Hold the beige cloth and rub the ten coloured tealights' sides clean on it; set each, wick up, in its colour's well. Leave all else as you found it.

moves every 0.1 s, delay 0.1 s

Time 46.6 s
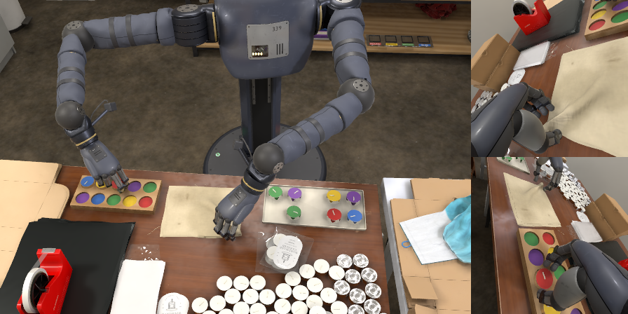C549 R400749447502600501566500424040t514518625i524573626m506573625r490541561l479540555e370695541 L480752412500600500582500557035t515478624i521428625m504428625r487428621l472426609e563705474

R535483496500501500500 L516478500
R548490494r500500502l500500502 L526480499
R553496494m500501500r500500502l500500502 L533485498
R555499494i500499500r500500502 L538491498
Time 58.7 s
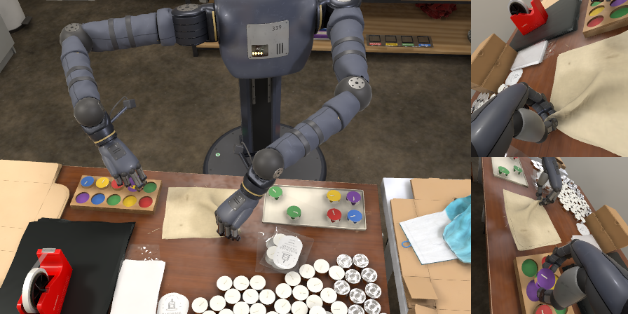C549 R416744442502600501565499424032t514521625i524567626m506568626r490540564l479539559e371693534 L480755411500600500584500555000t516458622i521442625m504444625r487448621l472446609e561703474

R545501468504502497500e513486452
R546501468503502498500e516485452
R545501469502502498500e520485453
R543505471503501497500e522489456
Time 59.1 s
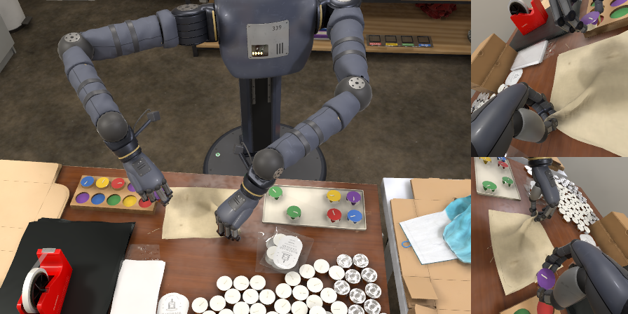C549 R436744429506600507563502422032t514521625i524567626m506568626r490540564l479539559e376687515 L480755411500600500584500555000t516458622i521442625m504444625r487448621l472446609e561703474

R532514477502501498500e518498467
R521524485501501499500e514505476
R509524494e507507488
R502518498e502506496
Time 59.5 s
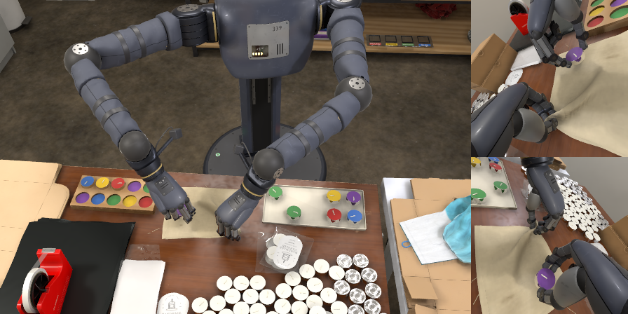C549 R449751421508599510562503421032t514521625i524567626m506568626r490540564l479539559e385686499 L480755411500600500584500555000t516458622i521442625m504444625r487448621l472446609e561703474

R500509500e499503501
Re500501500
hold
hold
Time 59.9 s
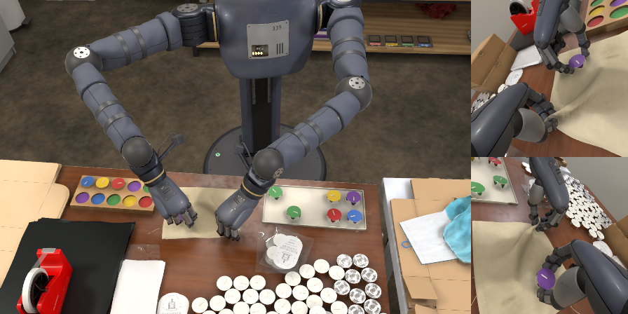C549 R449754421508599510562502421032t514521625i524567626m506568626r490540564l479539559e385687498 L480755411500600500584500555000t516458622i521442625m504444625r487448621l472446609e561703474

hold
Rt500503500i500497500
Rt500501500i500499500m500499500
Rt500499500i500501500m500501500
Rt500498500i500502500m500503500
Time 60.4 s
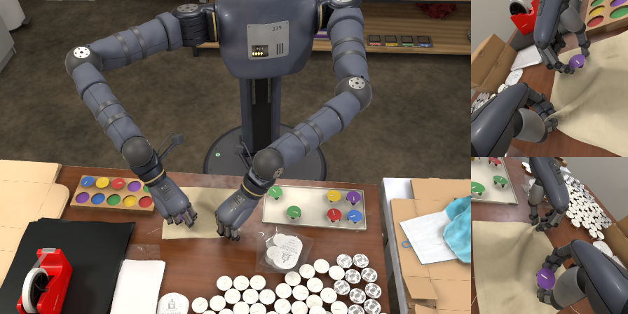C549 R449754421508599510562502421033t514520625i524567626m506568626r490540564l479539559e385687498 L480755410500600500584500555000t516458622i521442625m504444625r487448621l472446609e561703474

Rt500497500i500504500m500504500
Rt500496500i500505500m500505500
Rt501494500i499511499m500508500r500500501
Rt501497499i499508499l500500501
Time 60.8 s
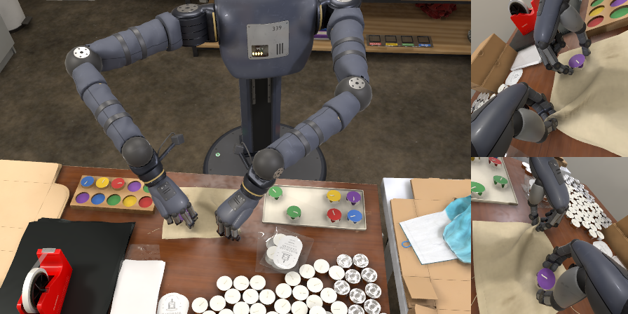C549 R449754421508599510562502421040t514517625i524571626m506572626r490540564l479539559e385687498 L480755410500600500584500555000t516458622i521442625m504444625r487448621l472446609e561703474

Rt501500499r500500501
Ri500501500r500500501
Rt500501500
hold
R500499500i500499500
R500495500498500501500
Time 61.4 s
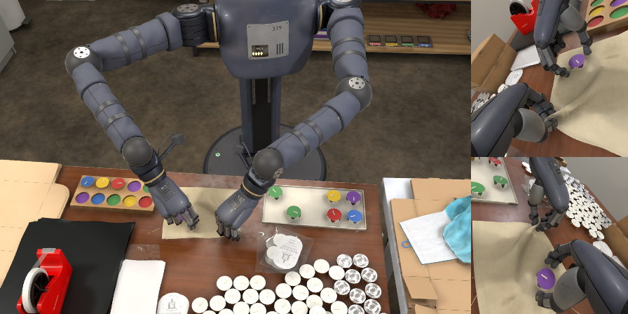C549 R449754421508599510562502421049t515515624i524579626m506579626r490540566l478539560e385687498 L480755410500600500584500555000t516458622i521442625m504444625r487448621l472446609e561703474

R500490501496500503500
R499490502494500505500
R499493501493500507500
hold
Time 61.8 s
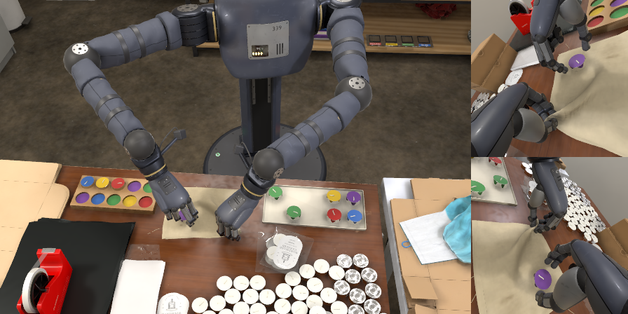C549 R448751421503600503562500421048t515515624i524578626m506579626r490540566l478539560e384686500 L480755411500600500584500555000t516458622i521442625m504444625r487448621l472446609e561703474

R500499500
hold
hold
R500507501t500505500i500495499m500494499
R500513501i500495499
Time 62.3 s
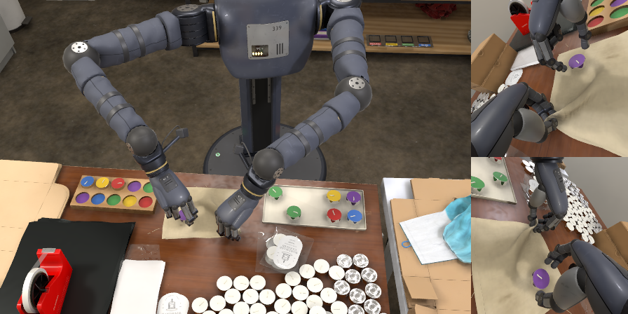C549 R448750421500600500562500421048t515515624i524578626m506579626r490540566l478539560e384685500 L480755411500600500584500555000t516458622i521442625m504444625r487448621l472446609e561703474

R500510500i500495500m500494500
R500504500t500504500i500496500m500495500
Rm500496500
Rt500504500i500497500
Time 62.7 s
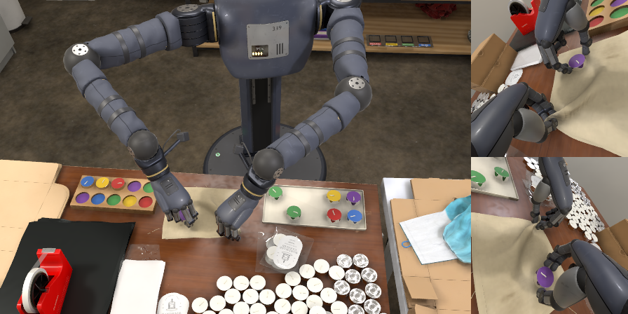C549 R448754421500600500562500421037t515520624i524572625m506572625r490540566l478539560e384686500 L480755410500600500584500555000t516458622i521442625m504444625r487448621l472446609e561703474

Rt500501500i500500501
Rt501508499i500497500m500496499r500500498l501500499
Rt501514497i499494499m500493498r500500497l501500497
R500499499499500501500t501516496i499492498m500493497
R501495500498500502500t501516496i499490497m500491497r500500497l501500497
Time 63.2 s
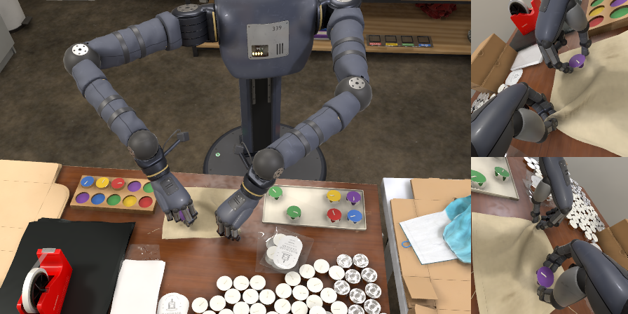C549 R448754421500600500562500421031t515524624i524571626m506569625r490540564l479539558e384686500 L480755410500600500584500555000t516458622i521442625m504444625r487448621l472446609e561703474

R502491501496499504500t501514497i499491498m500492498r500500497l501500498
R503488501493498508500t501513497l501500498e500492501
R505486502490496511500i499493498r500500497l500500498e501488501
R509486502488496512500t501512498i499493499m500494499l500500498e502491499
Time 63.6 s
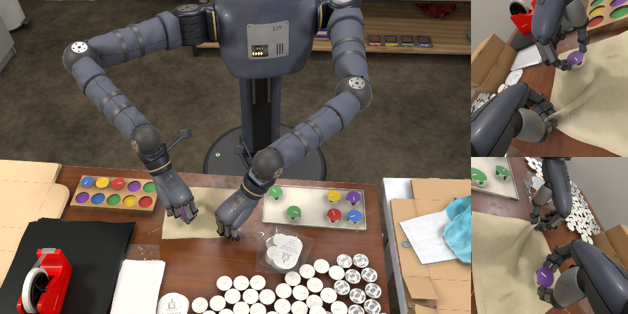C549 R448751421494600494563499422030t515524624i524570625m507568625r490540561l479539555e384685501 L480755410500600500584500555000t516458622i521442625m504444625r487448621l472446609e561703474

R511489503487496513500t501511498i499494499r500501497l500500498
R514492503487496514500t501510498i499495499m500495498l500501498
R516495503487496514500t501508498i499496499m499496498r500501498
R519498502487496514500t500506499m500497499r499501499l500501499
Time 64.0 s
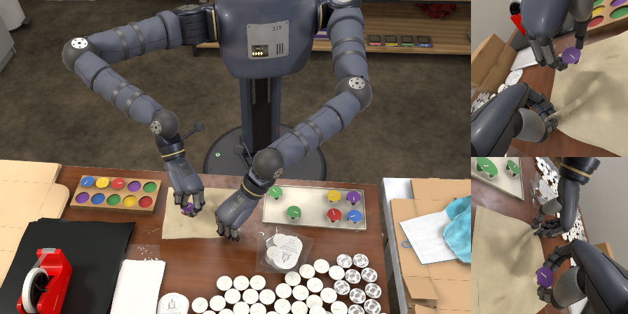C549 R452745422476594474568497427031t515523624i524570625m507568626r490541558l479540553e385682499 L480755410500600500584500555000t516458622i521443625m504444625r487448621l472446609e561703474

R520501502487496513500t500506499i500497499r499502500l500501500
R520502502487495513500t500508498i500496499
R519504503487495513500t500509498m500496499r500501500l500501500
R517507503487496514500r500501499
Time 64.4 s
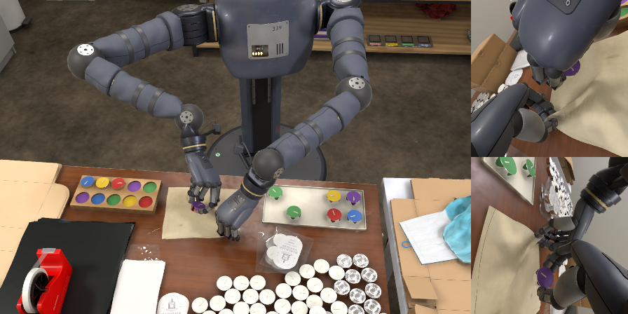C549 R460745422461580455573497432031t515523624i524570625m507568625r490542557l478541552e390682492 L480755410500600500584500555000t516458622i521442625m504444625r487448621l472446609e561703474

R514510502487496514500t501510498i499495499m499495498l500500499e520507479
R511513502488496513500t501511498i499494499l500500499e519508481
R508515502489496511500r500500499
R505514501492497508500t501512498
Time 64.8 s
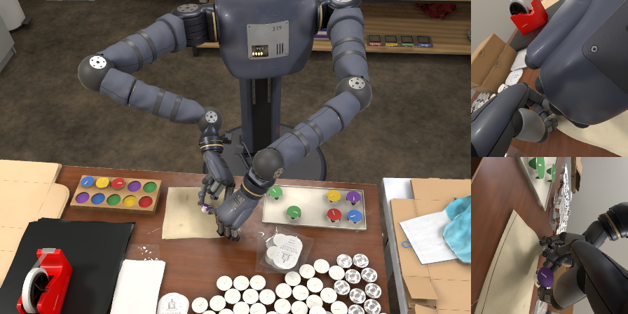C549 R466748423450561438577499437031t515523624i524570625m506568625r490543557l478541551e398685484 L480755411500600500584500555000t516458622i521442625m504444625r487448621l472446609e561703474

R502512501495499505500
Rm500495499
R500502500t501511498
Rt501510498i499495499
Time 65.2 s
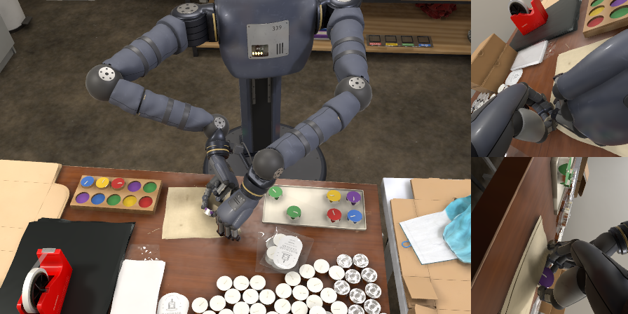C549 R467752423447551432579500439030t515523624i524570625m506568625r490543556l478542551e402690480 L480755410500600500584500555000t516458622i521442625m504444625r487448621l472446609e561703474

Rt501509498
Rt501508499m501496499
Rt501507499i500496499
Rr500500501l501500501
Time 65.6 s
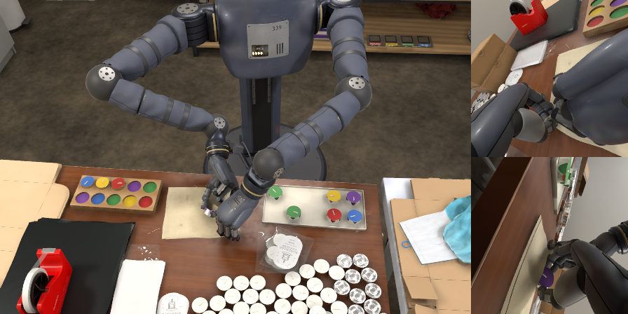C549 R467752423447551432579500439031t515523624i524570625m506568625r490543556l478542551e402690481 L480755411500600500584500555000t516458622i521442625m504444625r487448621l472446609e561703474

hold
R492501506t501506499i499497500m500497499r500499502l501499502
R476501519t501505499r500499502
R463501530r500499502l500499502e461509538
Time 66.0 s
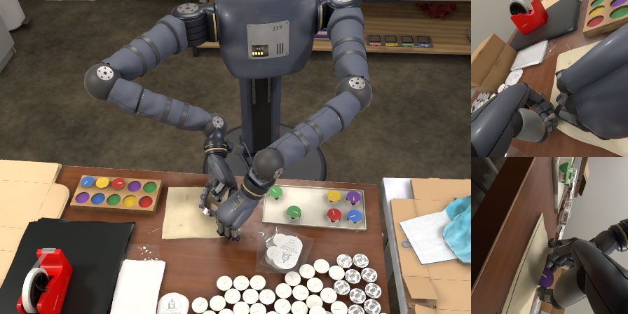C549 R465752425447551432579500439031t515523624i524570625m506568625r490542558l479541552e401690482 L480755410499600500584500555000t516458622i521442625m504444625r487448621l472446609e561703474

R458501534e456510549
R458501534t501506499e457513559
R458501534
R474499521t501507499
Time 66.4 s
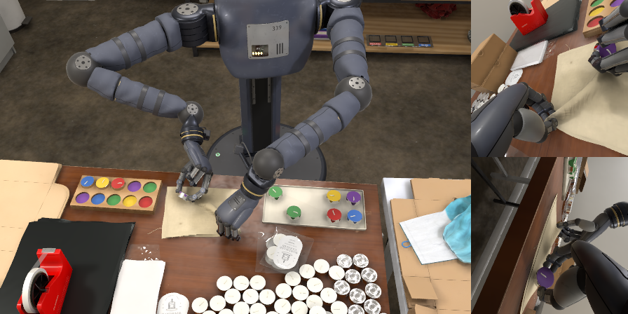C549 R447752439448552432579500439031t515522624i524570626m506568625r490542559l478540554e383694501 L480755411500600500584500555000t516458622i521442625m504444625r487448621l472446609e561703474

R507497494
R535496470
R546499462
R545502464e540498446
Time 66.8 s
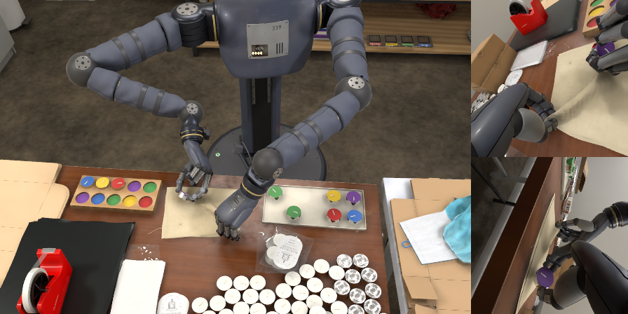C549 R452751434447552432579500439031t515523624i524570626m506568625r490542559l478540554e383695501 L480755410500600500584500555000t516458622i522443625m504444625r487448621l472446609e561703474

R544503465e544499452
R528503478
R493502507
R464501529
